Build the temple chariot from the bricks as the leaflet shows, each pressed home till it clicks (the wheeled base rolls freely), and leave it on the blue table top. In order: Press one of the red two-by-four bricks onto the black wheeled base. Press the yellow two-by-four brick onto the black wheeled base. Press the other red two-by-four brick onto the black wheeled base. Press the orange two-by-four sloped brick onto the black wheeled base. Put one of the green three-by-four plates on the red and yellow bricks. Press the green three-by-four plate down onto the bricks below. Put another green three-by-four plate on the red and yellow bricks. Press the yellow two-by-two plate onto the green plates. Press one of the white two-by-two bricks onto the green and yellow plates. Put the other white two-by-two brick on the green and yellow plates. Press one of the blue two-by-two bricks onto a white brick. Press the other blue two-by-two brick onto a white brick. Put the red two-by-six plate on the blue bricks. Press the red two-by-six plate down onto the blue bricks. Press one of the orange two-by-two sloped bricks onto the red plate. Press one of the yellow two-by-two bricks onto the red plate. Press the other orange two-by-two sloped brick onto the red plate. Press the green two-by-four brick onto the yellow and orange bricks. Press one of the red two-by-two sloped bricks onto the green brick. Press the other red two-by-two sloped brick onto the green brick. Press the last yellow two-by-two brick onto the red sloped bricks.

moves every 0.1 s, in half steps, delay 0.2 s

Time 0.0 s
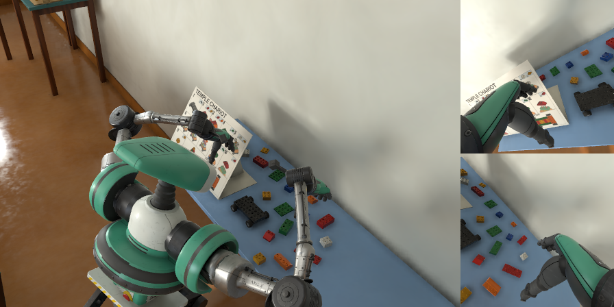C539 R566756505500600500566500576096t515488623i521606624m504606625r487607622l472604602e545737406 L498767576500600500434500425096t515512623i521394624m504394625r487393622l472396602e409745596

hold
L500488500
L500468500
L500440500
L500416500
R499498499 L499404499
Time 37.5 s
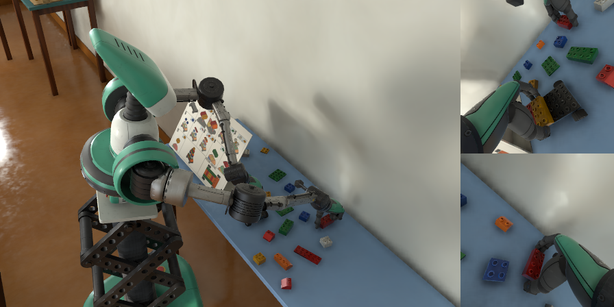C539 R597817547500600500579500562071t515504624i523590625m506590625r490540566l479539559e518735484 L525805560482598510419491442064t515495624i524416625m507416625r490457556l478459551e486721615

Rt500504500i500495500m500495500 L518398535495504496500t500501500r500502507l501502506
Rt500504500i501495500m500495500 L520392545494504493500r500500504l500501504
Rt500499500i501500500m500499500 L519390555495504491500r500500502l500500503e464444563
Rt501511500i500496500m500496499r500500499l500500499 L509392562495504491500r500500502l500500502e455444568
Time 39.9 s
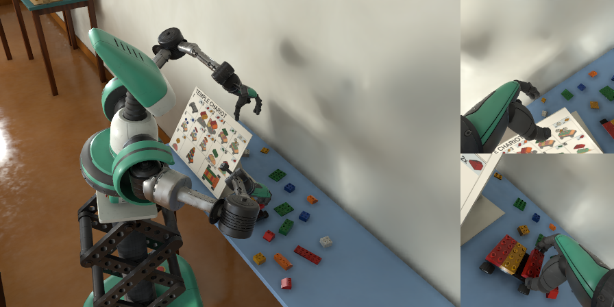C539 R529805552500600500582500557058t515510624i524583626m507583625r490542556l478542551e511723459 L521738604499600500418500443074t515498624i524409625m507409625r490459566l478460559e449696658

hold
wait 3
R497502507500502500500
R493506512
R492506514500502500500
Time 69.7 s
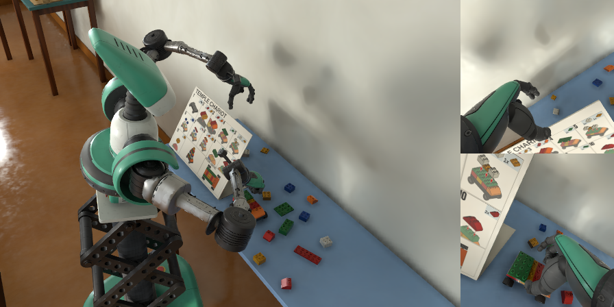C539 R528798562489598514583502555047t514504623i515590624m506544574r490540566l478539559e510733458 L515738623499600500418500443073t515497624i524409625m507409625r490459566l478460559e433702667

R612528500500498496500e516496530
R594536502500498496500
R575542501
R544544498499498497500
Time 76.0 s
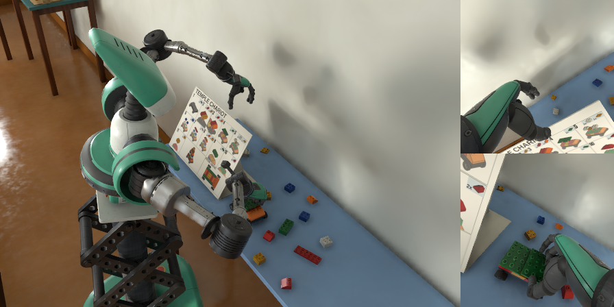C539 R526805556488598515584503554036t515512612i515581611m506545563r490542556l478541551e506735453 L515738623499600500418500443073t515497624i524409625m507409625r490459566l478460559e433702667

R496502498
R494502498t502508499i501493499r500501499
R497504497
R501506498
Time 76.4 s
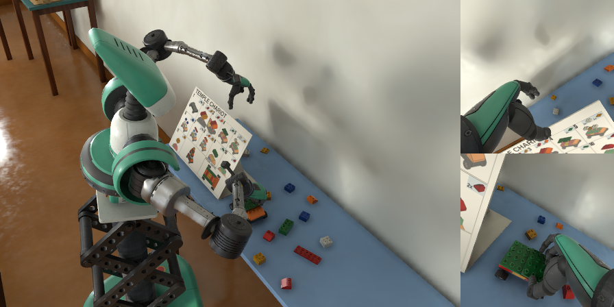C539 R525806556488598515584503554036t515512612i515581611m506545563r490542556l478541551e506736453 L515738623499600500418500443073t515497624i524409625m507409625r490459566l478460559e433702667

R503518499
R500530500
R501538498
R502542496t498508500
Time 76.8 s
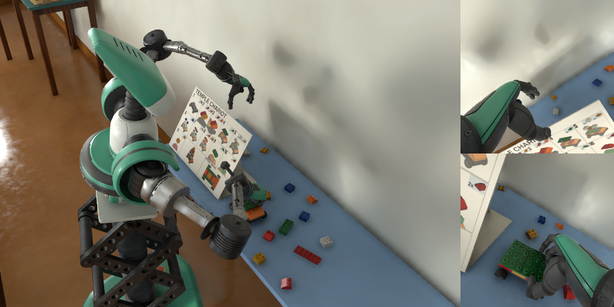C539 R525806557488598515584502554037t517511611i516580610m506545563r490543556l478541551e506736453 L515738623500600500418500443073t515497624i524409625m507409625r490459566l478460559e433702667

R500538494
R500534494
R502520494t498507501i500495501m500500501r500500501
R502504494e502494501
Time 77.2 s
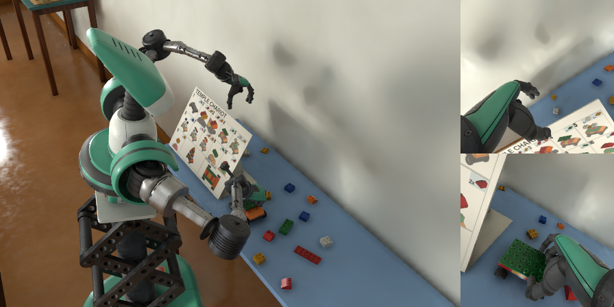C539 R525807557488598516584501554037t517510610i516581609m506545563r490543556l478541551e506737453 L514738623500600500418500443073t515497624i524409625m507409625r490459566l478460559e433702667

R502500496
Rm500500502r500499501l500500501
R498504499
R498504499
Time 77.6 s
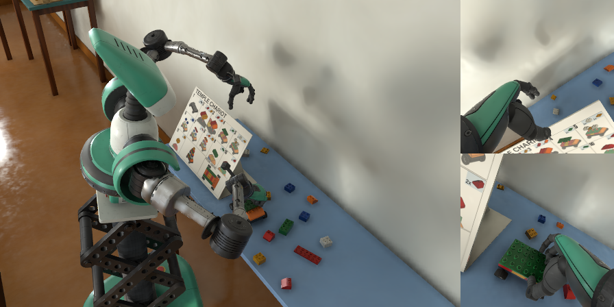C539 R526807556488598515584502554037t516510612i516580610m506545564r490543557l478541552e506736453 L515739623499600500418499443073t515497624i524409625m507409625r490459566l478460559e433702667

Rm500499501r500500502l501499501
hold
hold
R500502500t500504500i500497500
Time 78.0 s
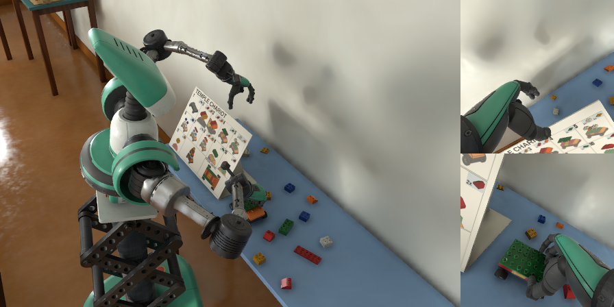C539 R525807556488598515584502554036t516511612i515580611m506544566r490542559l479540553e506736453 L515738623499600500418500443073t515497624i524409625m507409625r490459566l478460559e433702667

R500500500t500501500i500499500r500500499
Rt500499501i500501501
R500496500t500499502i500502503
R498480499t500497504i500503504
R497462497t500498504i500503505
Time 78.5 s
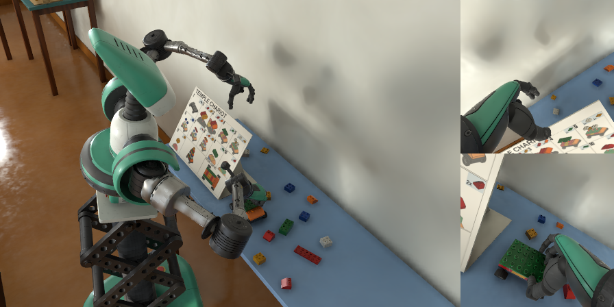C539 R525806556488598515584502554037t516510613i515581611m506544566r490542558l479540553e506736453 L515738623499600500418500443073t515497624i524409625m507409625r490459566l478460559e433702667

R487468488t500495507i500506510m500500502r500500502l500500501
R477488482t500495508i500502509m500500505r500498503l500499502
R478512485m500500506r500497504
R490524492t499499503i500501502m500500505r500498503l500500502
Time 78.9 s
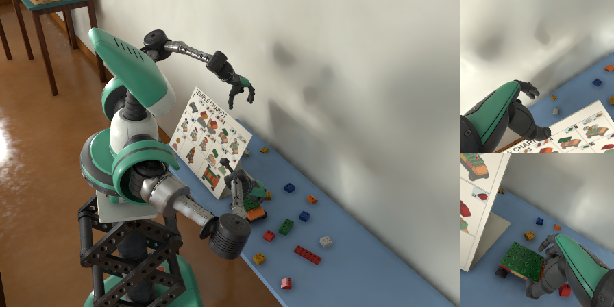C539 R523801554488598515584502554046t516504621i515588623m506544568r491541560l479540554e504734450 L515738623499600500418500443073t515497624i524409625m507409625r490459566l478460559e433702667

R497532497i500503501m500500503l500500502
R497540497m500500502r500500502
R498538495i499503501l500500502
R500534496i499504501r500500502
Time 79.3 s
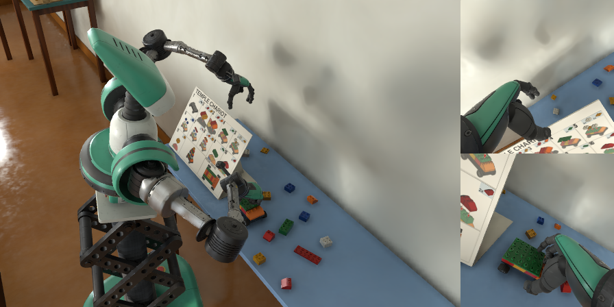C539 R522802554491598517584498554047t515504624i516587624m506544573r491539563l478540556e503735449 L514738623500600500418500443073t515497624i524409625m507409625r490459566l478460559e433702667

R502518496l500500502
R502498496i499504501r499501502l501499502e509486506
R502478496i499504501
R503462499r500501501
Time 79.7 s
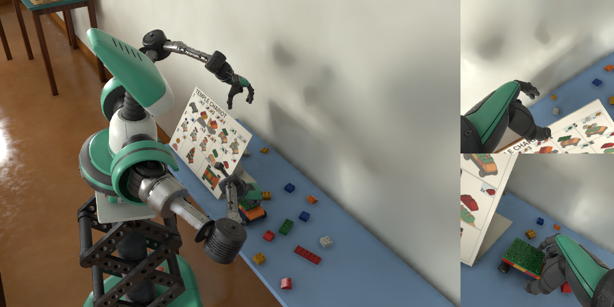C539 R522802553490598516584499554048t515504624i515589625m506544574r490539565l479539559e503735449 L515738623499600500418500443073t515497624i524409625m507409625r490459566l478460559e433702667

R500456500i500499500
R497466501
R499482502i500498499
R502494501
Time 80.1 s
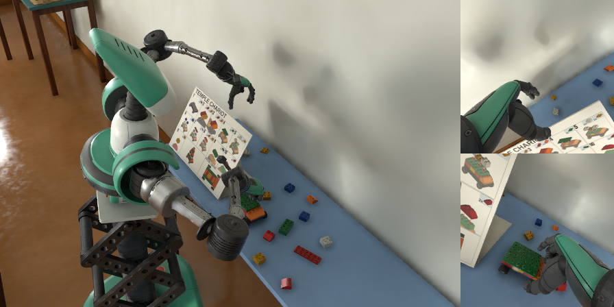C539 R522795553488598515584502554048t515504624i515591625m506544574r490540566l479539560e504731448 L515738623499600500418500443073t515497624i524409625m507409625r490459566l478460559e433702667

hold
R500500500
hold
hold
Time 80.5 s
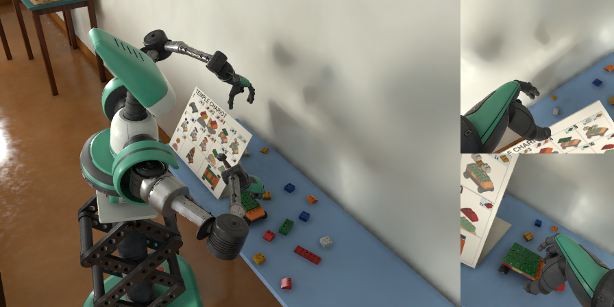C539 R522795553488598515584503554048t515504624i515590624m506544574r490540566l479539560e504731448 L515738623499600500418500443073t515497624i524409625m507409625r490459566l478460559e433702667

R500494500 L500494500
R500482500e487512495 L500480500e507512503
R500462500501500498500e475516492 L498462499501500498500e513514501
R498448499e470510494 L496448500e515508500
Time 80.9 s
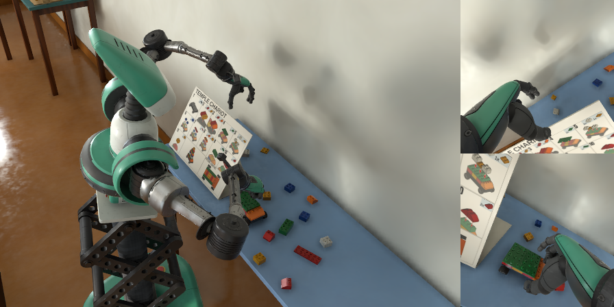C539 R522793553488598515584502554048t515504624i515590624m506544574r490540566l479539560e503732448 L515737623499600500418500443073t515497624i524409625m507409625r490459566l478460559e433703667

R498446499e473500498 L496444498e515500495
R498452499e478492502 L500450500e513494495
R500458500e480488502 L502460501e509490493
R500462500e480488502 L502464501e507490492
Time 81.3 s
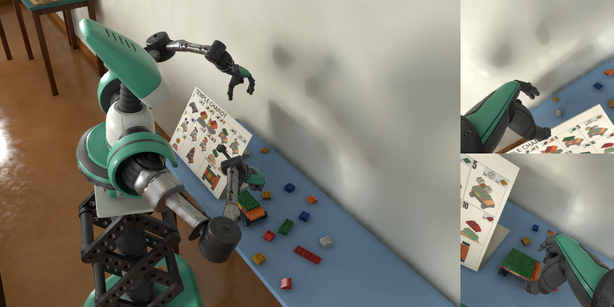C539 R522783553489598515584502554048t515504624i515590624m506544574r490540566l479539560e499733447 L515727622500600500418500443073t515497624i524409625m507409625r490459566l478460559e435704667

R500464500499500502500e479492504 L502464501e510494491
R498472499e476498505 L502472501e511500489
Re476512505 L500488500499500502500e510516491
Le509518493
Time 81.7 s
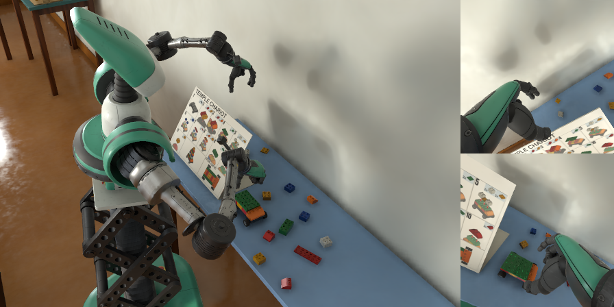C539 R522775553488598514584502554048t515504624i515590624m506544574r490540566l479539560e495730448 L515719623500600500418500443073t515497624i524409625m507409625r490459566l478460559e437702665

hold
hold
hold
hold
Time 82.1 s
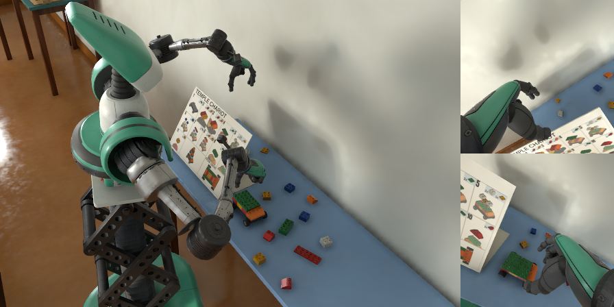C539 R522775553488598514584503554048t515504624i515590624m506544574r490540566l479539560e492732448 L515719623499600500418499443073t515497624i524409625m507409625r490459566l478460559e439704664

B500501497
B499502487
B498504472
B498506457
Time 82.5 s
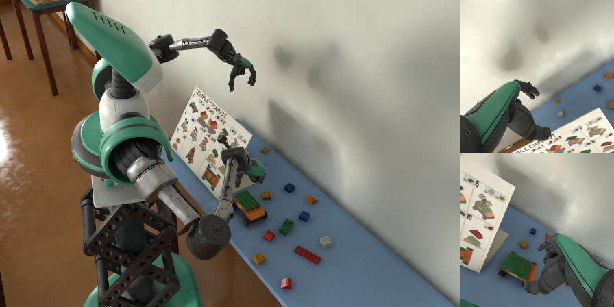C539 R522775553488598515584502554048t515504624i515590624m506544574r490540566l479539560e491732448 L515718622499600500417499444073t515497624i524409625m507409625r490459566l478460559e439704664

B497508443
B497509433
B496510426
B497511423
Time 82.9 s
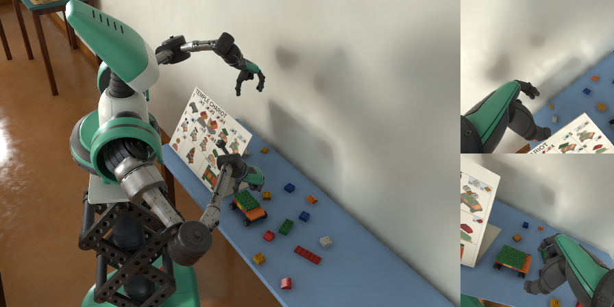C539 R520775539490598516592502540048t515504624i515590624m506544574r490540566l479539560e474732441 L525718609499600500410499457073t515497624i524409625m507409625r490459566l478460559e456704662

B496511423
B497510428
B496508437
B497507450
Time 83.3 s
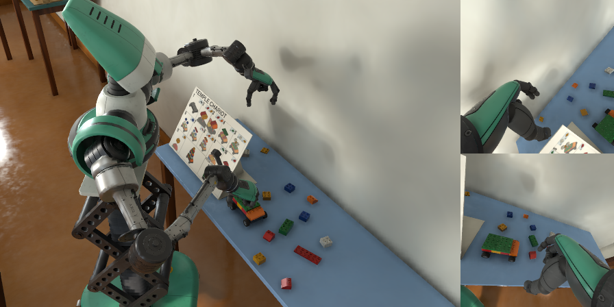C539 R515775522494598518598502520048t515504624i515590624m506544574r490540566l479539560e449732435 L534718589499600500403499477073t515497624i524409625m507409625r490459566l478460559e478704656

B498505464
B499503480
L502500502
hold
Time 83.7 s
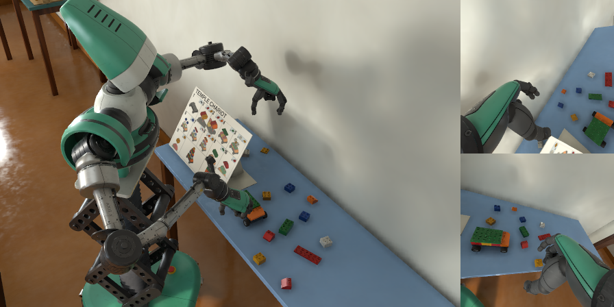C539 R510775514496598519600502509048t515504624i515590624m506544574r490540566l479539560e435732434 L537718578499600500401499488073t515497624i524409625m507409625r490459566l478460559e489704650

hold
hold
E511502
E536505
E569509
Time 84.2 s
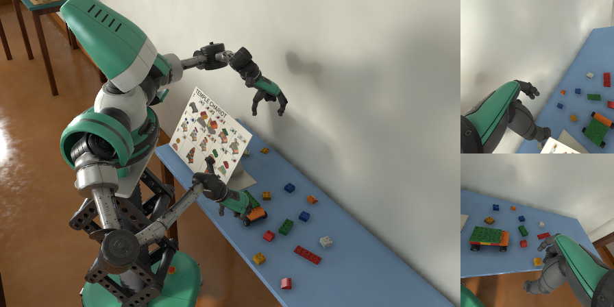C539 R510775513496598518600502509048t515504624i515590624m506544574r490540566l479539560e435732435 L537718578499600500401499488073t515497624i524409625m507409625r490459566l478460559e489704650

E596513
E605514
E591512
E559508
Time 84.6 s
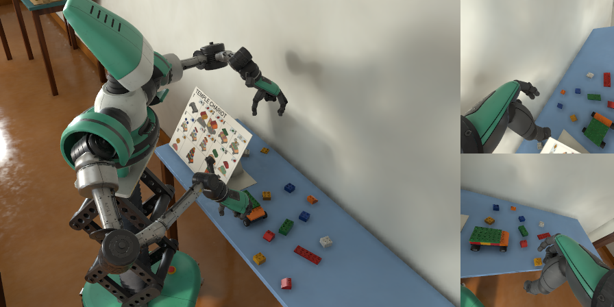C539 R510775514496598518600502509048t515504624i515590624m506544574r490540566l479539560e435732435 L537718578499600500401499488073t515497624i524409625m507409625r490459566l478460559e489704650

hold
hold
hold
hold
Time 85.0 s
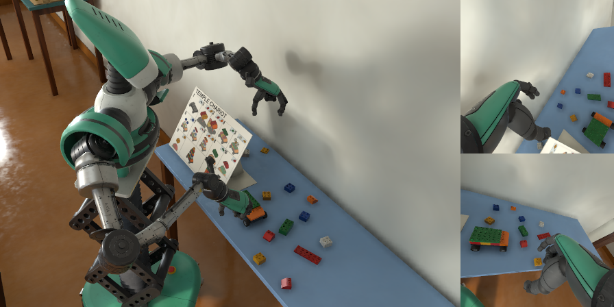C539 R510775514496598518600502509048t515504624i515590624m506544574r490540566l479539560e435732435 L537718578499600500401499488073t515497624i524409625m507409625r490459566l478460559e489704650

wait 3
Lt500502500i499497500m499507499
Lt500507500i496492500m498523490
Lt500512500i494491500m499542470
Lt500512499i494492499m500538455
Li495493498m502521466
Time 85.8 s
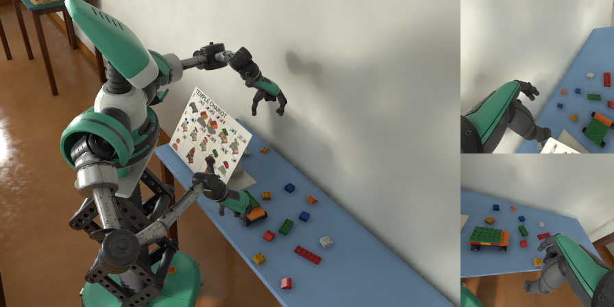C539 R510775514496598518600502509048t515504624i515590624m506544574r490540566l479539560e435732435 L537718578499600500401499488072t515502624i521403626m505426619r490459566l478460559e489704650

Lt500503499
Lm500502493
Lm500500495
Lm500500496
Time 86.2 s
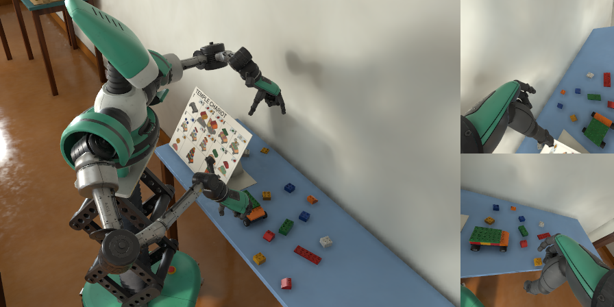C539 R510775514496598518600502509048t515504624i515590624m506544574r490540566l479539560e435732435 L537718578499600500401499488071t515511623i515395624m506456579r490459566l478460559e489704650

hold
R495498496498500499500i500500501 L500508509500502500500t500490501i500512502
R488496488494500499500 L502524523502506501500t500485501i500517499
R477508474486500498500 L504544544504510500500t500485499i500516496
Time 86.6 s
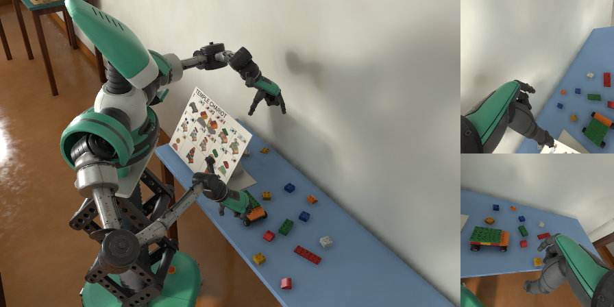C539 R510775513496598518600502509048t515504624i515590624m506544574r490540566l479539560e435732434 L537718578499600500401499488071t515512623i515395624m506456574r490459566l478460559e488704651

R464528459476500495500 L506564562504512500500t500489493i500512488
R460544457474500494500 L506580578504516500500t500488486i501512485
R469544468482500496500 L508590587506518501500t501490485i501509488
R483530483490500498500 L510596593507520499500t500496491i501503494
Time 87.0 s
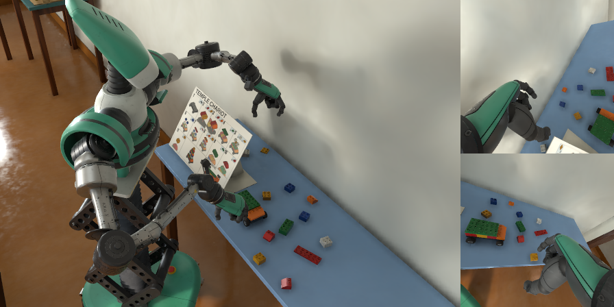C539 R505778507498600507600501509048t515504624i515590625m506544574r490540566l479539560e430730432 L538729588499600503400499495041t515493620i515417617m506456574r490459566l478460559e477707662

R494514493 L509598595507522499500t500495495i500501499
L509598595507522499500t500495498i500503499m500500499
R500500500 L509598595507520499500t500498499i500501500m500500499
L509600595508520497500t500498499i500502499
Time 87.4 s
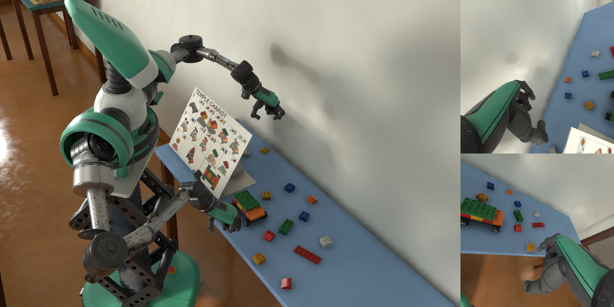C539 R502783503500600500600500508048t515504624i515590625m506544574r490540566l479539560e428730431 L540748607500600508400499510029t516484608i516424608m506456574r490459566l478460559e459704672

L510598597506520496500t500500499i500499500m500500501
L510598597506520496500
R500500500 L511600595505520498500
L510600593505520498500
